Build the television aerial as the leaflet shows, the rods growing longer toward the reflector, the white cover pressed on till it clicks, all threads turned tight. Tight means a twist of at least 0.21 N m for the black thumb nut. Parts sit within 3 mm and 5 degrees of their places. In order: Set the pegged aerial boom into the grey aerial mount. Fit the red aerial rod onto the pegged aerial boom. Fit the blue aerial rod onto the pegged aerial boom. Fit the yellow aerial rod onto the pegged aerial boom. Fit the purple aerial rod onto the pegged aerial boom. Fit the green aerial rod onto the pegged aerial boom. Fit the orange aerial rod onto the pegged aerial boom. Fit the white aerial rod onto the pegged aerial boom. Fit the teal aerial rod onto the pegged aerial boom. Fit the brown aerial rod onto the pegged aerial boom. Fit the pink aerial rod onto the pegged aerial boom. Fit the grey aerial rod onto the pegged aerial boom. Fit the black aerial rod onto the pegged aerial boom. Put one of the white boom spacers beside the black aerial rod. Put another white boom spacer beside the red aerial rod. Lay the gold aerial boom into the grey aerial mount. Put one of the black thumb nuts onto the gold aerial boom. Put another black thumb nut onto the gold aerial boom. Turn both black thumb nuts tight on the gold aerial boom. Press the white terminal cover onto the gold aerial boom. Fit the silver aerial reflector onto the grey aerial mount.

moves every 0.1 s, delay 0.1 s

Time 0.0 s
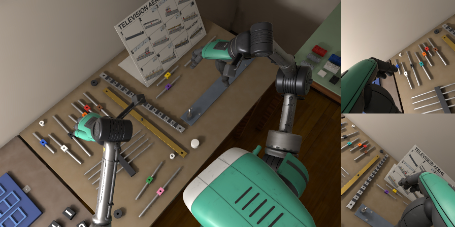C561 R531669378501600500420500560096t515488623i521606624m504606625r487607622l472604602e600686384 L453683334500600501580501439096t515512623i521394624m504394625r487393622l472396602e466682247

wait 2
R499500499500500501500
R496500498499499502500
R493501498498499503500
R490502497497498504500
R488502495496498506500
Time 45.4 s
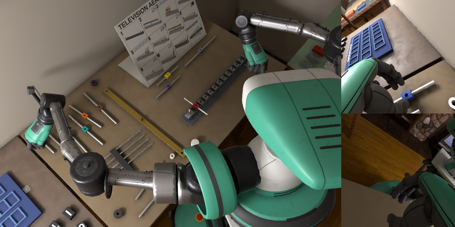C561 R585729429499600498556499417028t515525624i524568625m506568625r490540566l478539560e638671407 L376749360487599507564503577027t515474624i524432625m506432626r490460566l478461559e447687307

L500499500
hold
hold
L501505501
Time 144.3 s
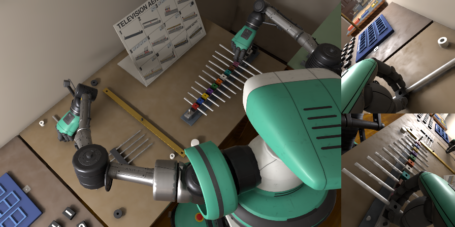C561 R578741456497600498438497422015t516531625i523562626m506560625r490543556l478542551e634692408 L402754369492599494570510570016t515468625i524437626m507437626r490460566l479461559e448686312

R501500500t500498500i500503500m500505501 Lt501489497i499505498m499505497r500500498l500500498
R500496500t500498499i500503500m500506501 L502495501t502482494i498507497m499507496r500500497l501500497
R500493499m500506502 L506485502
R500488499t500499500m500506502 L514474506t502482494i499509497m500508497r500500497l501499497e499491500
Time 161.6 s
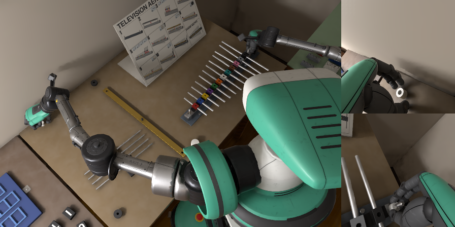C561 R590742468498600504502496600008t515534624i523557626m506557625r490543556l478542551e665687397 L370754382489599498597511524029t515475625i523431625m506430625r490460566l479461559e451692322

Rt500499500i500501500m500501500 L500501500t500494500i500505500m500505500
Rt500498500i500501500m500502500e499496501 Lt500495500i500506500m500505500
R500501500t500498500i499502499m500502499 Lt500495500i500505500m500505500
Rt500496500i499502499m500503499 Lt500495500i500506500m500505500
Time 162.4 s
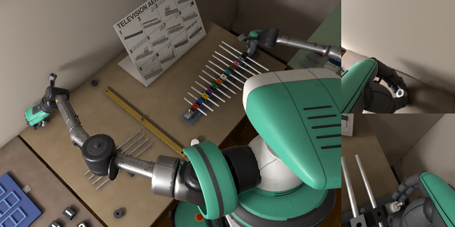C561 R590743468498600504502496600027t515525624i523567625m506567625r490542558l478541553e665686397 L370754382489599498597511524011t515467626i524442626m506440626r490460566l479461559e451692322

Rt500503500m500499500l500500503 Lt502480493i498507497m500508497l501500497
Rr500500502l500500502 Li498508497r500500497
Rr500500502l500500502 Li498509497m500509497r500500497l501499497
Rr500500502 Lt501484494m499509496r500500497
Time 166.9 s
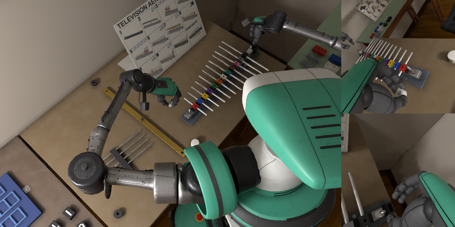C561 R590724468498600504502496600028t515525624i523568625m506568625r490541566l478540559e665681397 L503730389510599503402510481008t515464624i524442625m505441625r490458556l478458551e447684308

L535507496
L520508498
hold
R500500500
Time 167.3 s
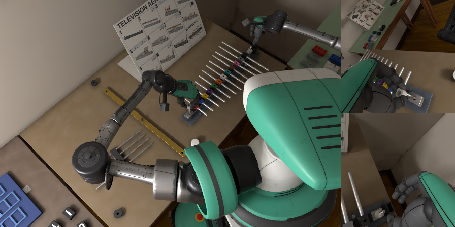C561 R590724468498600504502496600028t515525624i523568625m506568625r490541566l478540559e665681397 L518732387510599503402510486008t515465624i523443625m505441625r490457556l478458551e448684314

hold
hold
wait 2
L500501499
L501503498
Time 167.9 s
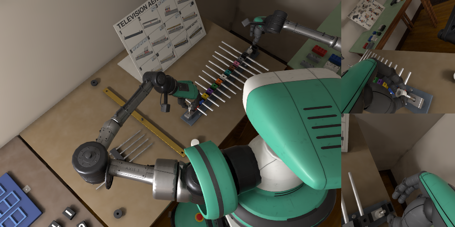C561 R590724468498600504502496600028t515525624i523568625m506568625r490541566l478540559e665681397 L519732387510599503402511485008t514465624i523443625m505441625r490457556l478458551e448684314

L501504498
L500504499
L500505500
L500506500
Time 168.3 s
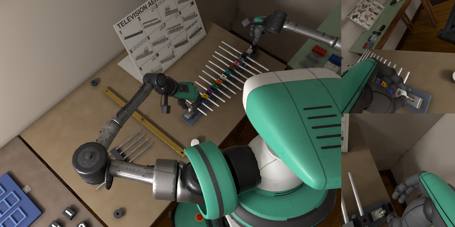C561 R590724468498600504502496600028t515525624i523568625m506568625r490541566l478540559e665681397 L519734387510599503402511485008t514465624i523443625m505441625r490457556l478458551e448685313

hold
hold
L500500500
hold
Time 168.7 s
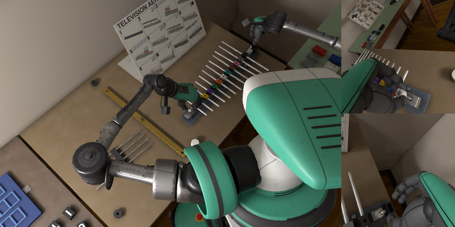C561 R590724468498600504502496600028t515525624i523568625m506568625r490541566l478540559e665681397 L519736387510599503402511485008t514465624i523443625m505441625r490457556l478458551e448685313

hold
L500505499
L500510499
L500514499
L500513500
L500512500
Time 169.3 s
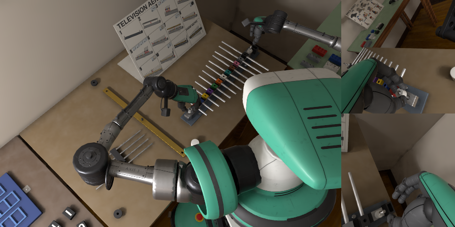C561 R590724468498600504502496600028t515525624i523568625m506568625r490541566l478540559e665681397 L519739387510599503402511485008t514465624i523443625m505441625r490457556l478458551e448687313

L500509500
L500505500
hold
hold
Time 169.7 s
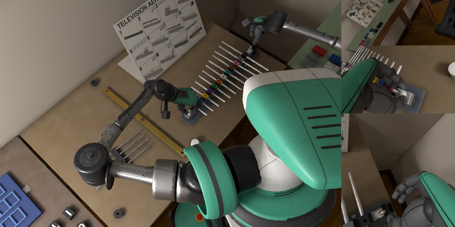C561 R590724468498600504502496600028t515525624i523568625m506568625r490541566l478540559e665681397 L519743387510599503402511485008t514465624i523443625m505441625r490457556l478458551e449688314

Lt502487496i499507498m500506498
Lt501496499i500502499m500502499
Lt500501500i500499500m500499500
Lt500501500m500499500
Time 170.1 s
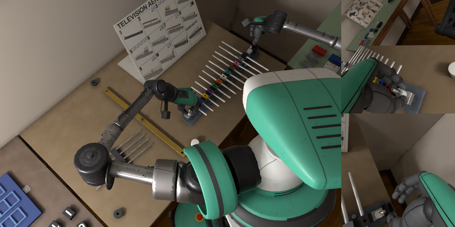C561 R590724468498600504502496600028t515525624i523568625m506568625r490541566l478540559e665681397 L519743387510599503402511485009t515465624i524442625m505440625r490457556l478458551e449688314

Lt500502500i499498500m500498500
Lt500503500i500498500m500498500
Lt500507500i500494500m500494500r500501501l500501501
Lt500509500i500491500m500491500r500500503
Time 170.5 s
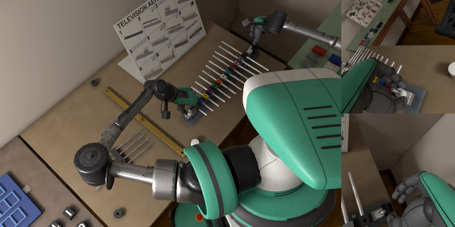C561 R590724468498600504502496600028t515525624i523568625m506568625r490541566l478540559e665681397 L519743387510599503402511485014t515467624i524439625m505438625r490457556l478458551e449688314

Lt500510500i500493500m501491500r500502506l501502505
Lt500506500i500497500m501497500r500501504l501501503
Lt500501500r500503504l501502506
Lt500498500r500502504
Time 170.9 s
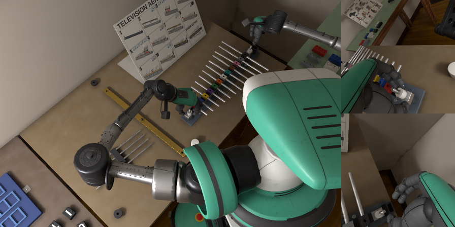C561 R590724468498600504502496600028t515525624i523568625m506568625r490541566l478540559e665681397 L519743387510599503402511485031t515477624i524432625m506431625r490459561l479460555e449688314

L500499500m500500501l500501504
L500496500
L500491500r500499501
L500484500m500501500r500499501
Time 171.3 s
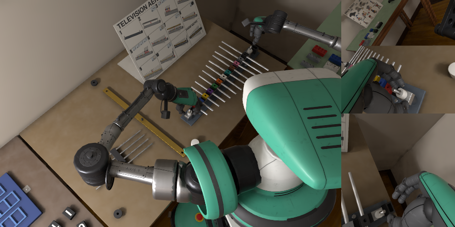C561 R590724468498600504502496600028t515525624i523568625m506568625r490541566l478540559e665681397 L519742387511599503402511485028t515475624i524432625m506431626r490461565l478461559e449688314

L500478500
L500475500e499490499
L501477500
L501485500
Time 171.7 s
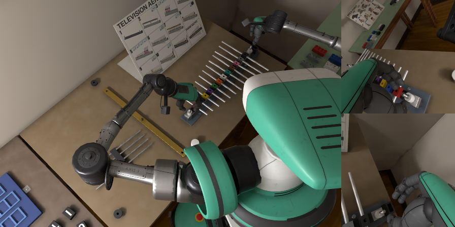C561 R590724468498600504502496600028t515525624i523568625m506568625r490541566l478540559e665681397 L519735387510599503402511485028t515475624i524432625m506431626r490460566l478461559e448685313

hold
L500499500
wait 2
Lt500501501i500498501m500501499
Lt500508502i499489502m499509494
Lt500522502i497476502m499522477
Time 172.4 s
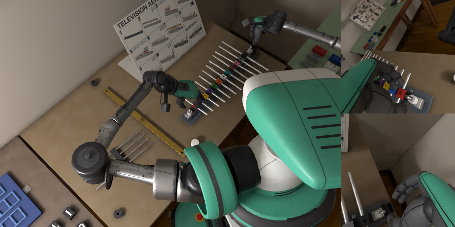C561 R590724468498600504502496600028t515525624i523568625m506568625r490541566l478540559e665681397 L519731387510599503402511485028t515475624i524432626m506432625r490460566l478461559e448684313

Lt500531499i495469499m500523462
Lt501529497i495474496m502512461
Li494486496m501503473
hold
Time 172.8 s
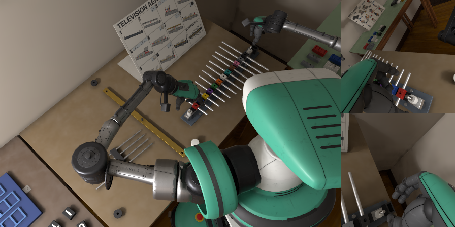C561 R590724468498600504502496600028t515525624i523568625m506568625r490541566l478540559e665681397 L519731387510599503402511485062t515505625i519399626m506456587r490460566l478461559e448684313

Lt500502499m500501495
hold
hold
Rt499499501i500501501m500499500
Rt499492502i499511503m499492496
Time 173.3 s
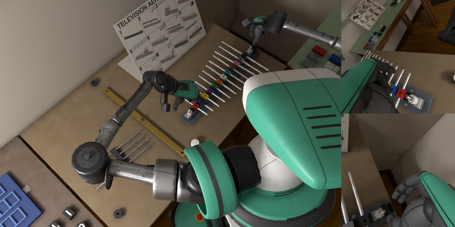C561 R590724468498600504502496600028t515525624i523568625m506568625r490541566l478540559e665681397 L519731387510599503402511485071t515512623i515394624m506456574r490460566l478461559e448684313

Rt500478502i497524502m499479478
Rt500472500i494528499m500477462
Rt500472497i493525496m501488460
Rt500482496i495515496m501496472
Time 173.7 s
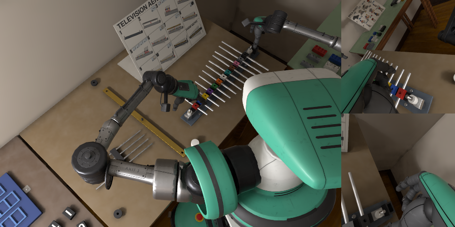C561 R590724468498600504502496600054t515501626i519595627m505545594r490541566l478540559e665681397 L519731387510599503402511485071t515512623i515394624m506456574r490460566l478461559e448684313

Rm500500488
Rm500499495
hold
hold
hold
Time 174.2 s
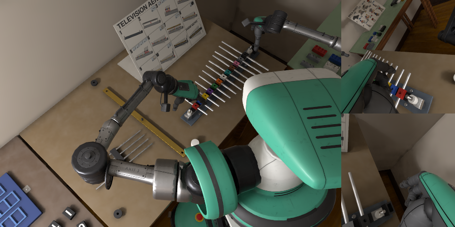C561 R590724468498600504502496600070t515488622i516603625m506544574r490541566l478540559e665681397 L519731387510599503402511485071t515512623i515394624m506456574r490460566l478461559e448684313

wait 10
R497500491500499500500t500512502i499494501
R493500481501497500500t500516501i499489501
R490499471501488500500t500517495i500489500
R488499466502478500500t500514489e519498486
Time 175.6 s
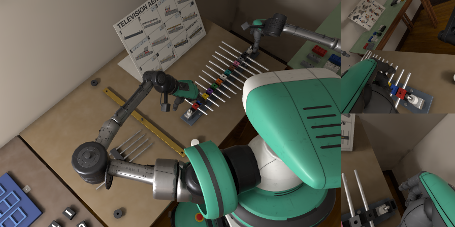C561 R588724463498600505499495600053t515501624i515594627m506544574r490541566l478540559e666681397 L519731387510599503402511485071t515512623i515394624m506456574r490460566l478461559e448684313

R487499463502470500500t501512484i500493491
R486500463502467500500t501510487i500489483
R487500464502469500500t501512493i501489484
R488500466501473501500t500503497i501491490
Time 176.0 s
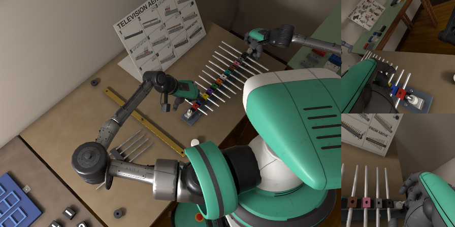C561 R583724449497600507459492591030t516516608i515580613m506544574r490541566l478540559e674681391 L519731387510599503402511485071t515512623i515394624m506456574r490460566l478461559e448684313

R489500472500483501500t501504499i502492497
R492500479500492501500t501502499i501497499
R495500488t500503500i500497500
Rt500502500
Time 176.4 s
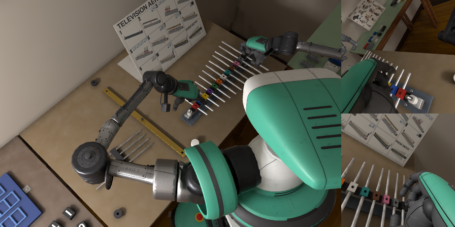C561 R579724438494600508441490580021t517522606i517572607m506544574r490541566l478540559e677682387 L519731387510599503402511485071t515512623i515394624m506456574r490460566l478461559e448684313

Rt500498500
Rt500502499i501495498m500500498r500500499l501500499
Rt500499500i500499500m501500500r500500501l500499501
Rt500504500i500496499m500500499r500500499l500500499
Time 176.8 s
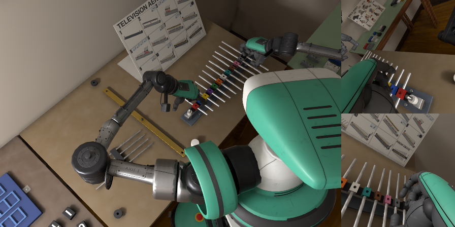C561 R579724438494600508441490580018t517523606i517569607m506544573r490541565l479540559e678682387 L519731387510599503402511485071t515512623i515394624m506456574r490460566l478461559e448684313

Rt500500501i499502501m500500501r500500501l500500501
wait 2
Ri500501500
B500500506
B500500516
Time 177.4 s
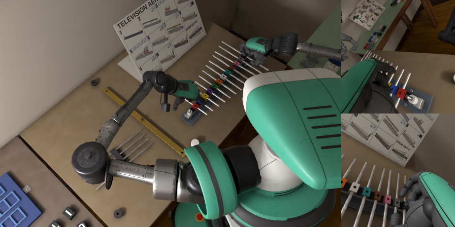C561 R579724438494600508441490580019t517523607i517570608m506544574r490541566l479539560e678682387 L519731387510599503402511485071t515512623i515394624m506456574r490460566l478461559e448684313

B500500529
B500500540
B500500551
B499500560
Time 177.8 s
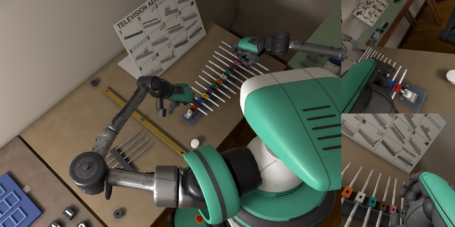C561 R571724438493600507437490577019t517523607i517570608m506544574r490541566l479539560e671682394 L515731384510599503403511480071t515512623i515394624m506456574r490460566l478461559e448684304

B499500569
B500500575
R500499499 B500500580
B500500583
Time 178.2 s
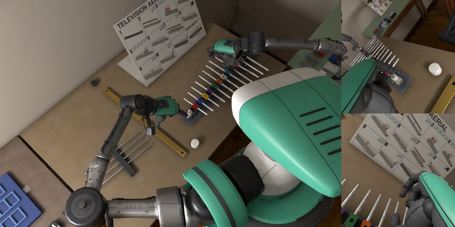C561 R544724433492600506423490563019t517523607i517570608m506544574r490541566l479539560e653682409 L500731369509599505409511461071t515512623i515394624m506456574r490460566l478461559e450684280

B499499585
B500499583
B499500580
B500500576
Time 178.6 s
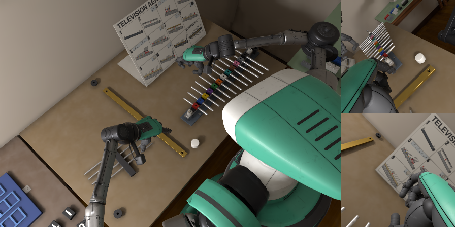C561 R518724424491600504411490545019t517523607i517570608m506544574r490541566l479539560e626682424 L488731352508599507419511443071t515512623i515394624m506456574r490460566l478461559e459684250

B500500570
B500500561
B499500551
B500499541
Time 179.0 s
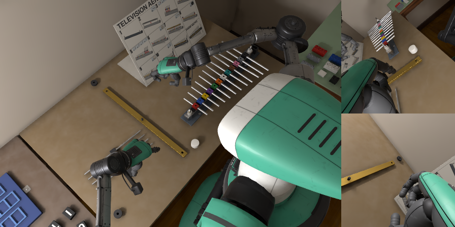C561 R493724407491600502403490524019t517523607i517570608m506544574r490541566l479539560e601682431 L479731330506599509434511426071t515512623i515394624m506456574r490460566l478461559e472684228

B500500529
B500500517
hold
hold
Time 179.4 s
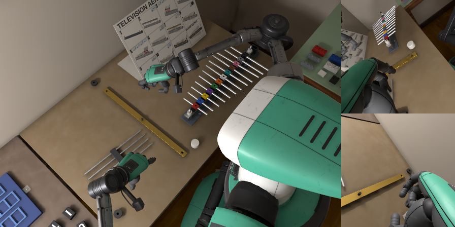C561 R484724399490600501402490516019t517523607i517570608m506544574r490541566l479539560e590682432 L478731321505599509441511420071t515512623i515394624m506456574r490460566l478461559e479684218

hold
B500500500
hold
hold
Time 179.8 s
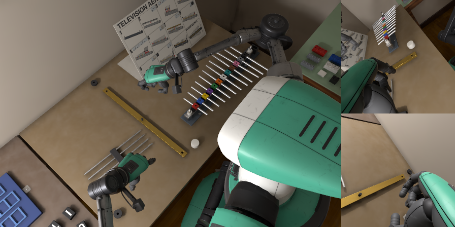C561 R484724399490600501402490515019t517523607i517570608m506544574r490541566l479539560e589682433 L478731321505599509441511420071t515512623i515394624m506456574r490460566l478461559e479684218

hold
hold
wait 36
R496503501 L502497503t500490501i500504501
R491506502 L504494506t500485502i500509502
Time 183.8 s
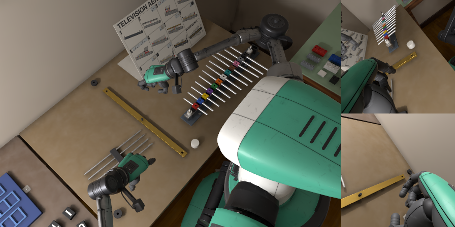C561 R484724399490600501402490515019t517523607i517570608m506544574r490541566l479539560e589682433 L478731321505599509441511420071t515512623i515395624m506456574r490460566l478461559e479684218

R486511503500498500500 L506492511t500485498i500511501
R482513504500495500500 L508494515t500487491i500513496
R479515504500489499500 L511499521499501501500t500488484i500511492
R478516505500483498500 L513506524t500490486i500512486
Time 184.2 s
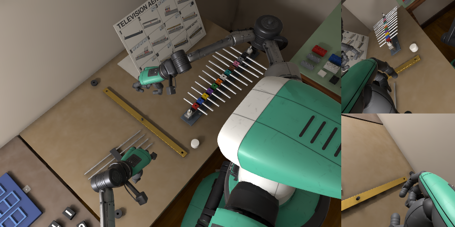C561 R477729400491600501401491511019t517523607i517570608m506544574r490541566l479539560e585683433 L480729326505599509441511420043t516492619i515411623m506456574r490460566l478461559e477683221

R477517506500479498500 L515512526498502501500t501489490i501511486
R478517505500478499500 L516517527498502501500t500493496i501511490e487501528
R479516505500477499500 L516519528498502502500t500497498i501509496
R480514505500477499500 L515520528498502502500t500496500i500503499
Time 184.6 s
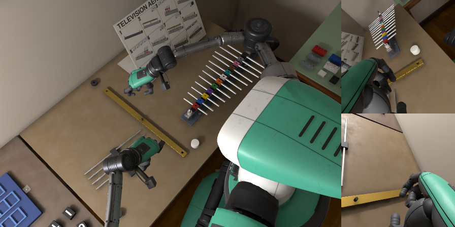C561 R468735402494600499402494482019t517523607i517570608m506544574r490541566l479539560e577686432 L486734336504600506439507421024t516480606i516425608m506456574r490460566l478461559e472684232

R480514504501476499500 L516520527498503502500i500503500
R480514504501476499500 L516521527498503502500
R479515505501477499500 L515520527499502502500t500503500i500501500
R478515506501477499500e465509485 L514520526499502502500t501499499i501504499m500500499r500500499l500500499e496503533
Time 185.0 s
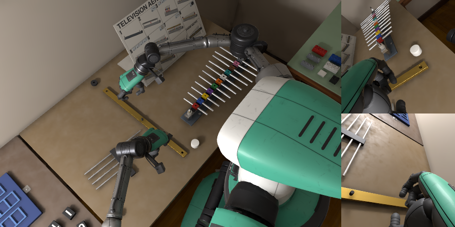C561 R460741404496600499413496451019t517523607i517570608m506544574r490541566l479539560e566690429 L492742348502600502435503424019t516477607i517429608m506456574r490460566l478461559e468686245

R478516505501478499500 L513518523499502502500t500501500i500501500m500500499r499500500l501500500
R478516504501481500500 L512516520499502502500t500496499i500504499m500500499r500500499l500500499
R481516504501487500500 L510514516t500499500i500498500m500500501r500500501l500500501
R483514504501493500500 L508511514m500500501
